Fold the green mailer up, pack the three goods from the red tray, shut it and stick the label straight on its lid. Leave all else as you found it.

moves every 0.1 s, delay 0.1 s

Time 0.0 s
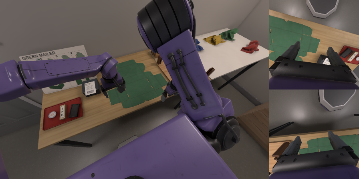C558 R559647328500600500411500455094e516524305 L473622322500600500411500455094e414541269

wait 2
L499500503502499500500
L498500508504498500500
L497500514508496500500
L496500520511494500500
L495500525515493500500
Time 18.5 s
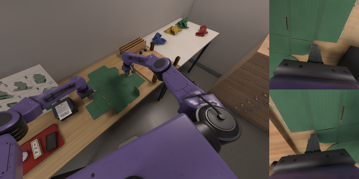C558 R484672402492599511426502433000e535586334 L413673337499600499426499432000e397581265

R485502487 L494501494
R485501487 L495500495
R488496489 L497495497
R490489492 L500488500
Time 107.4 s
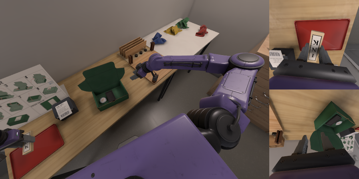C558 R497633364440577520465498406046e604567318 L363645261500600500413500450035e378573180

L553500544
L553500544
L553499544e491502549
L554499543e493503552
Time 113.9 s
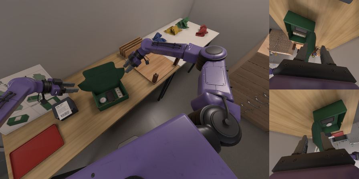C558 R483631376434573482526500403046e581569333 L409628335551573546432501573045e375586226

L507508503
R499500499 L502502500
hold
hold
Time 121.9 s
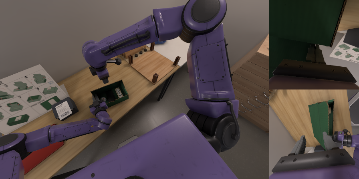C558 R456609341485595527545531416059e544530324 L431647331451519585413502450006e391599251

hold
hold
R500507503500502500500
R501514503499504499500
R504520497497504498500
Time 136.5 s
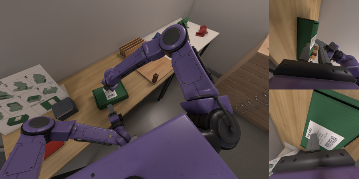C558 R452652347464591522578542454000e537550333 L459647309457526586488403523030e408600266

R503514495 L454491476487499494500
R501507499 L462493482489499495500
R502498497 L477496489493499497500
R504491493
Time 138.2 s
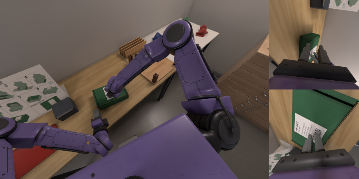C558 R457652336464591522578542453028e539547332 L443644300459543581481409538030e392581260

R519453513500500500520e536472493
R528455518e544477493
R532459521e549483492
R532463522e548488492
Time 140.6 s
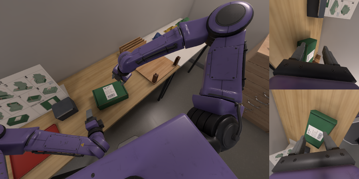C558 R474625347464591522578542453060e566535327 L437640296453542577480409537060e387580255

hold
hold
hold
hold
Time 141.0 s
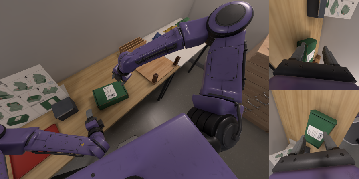C558 R474625347464591522578542453060e566535327 L437640296453542577480409537060e387580255

hold
hold
hold
hold
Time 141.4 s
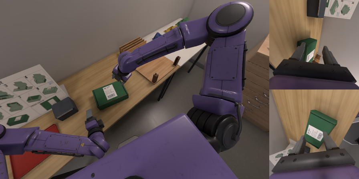C558 R474625347464591522578542453060e566535327 L437640296453542577480409537060e387580255

done
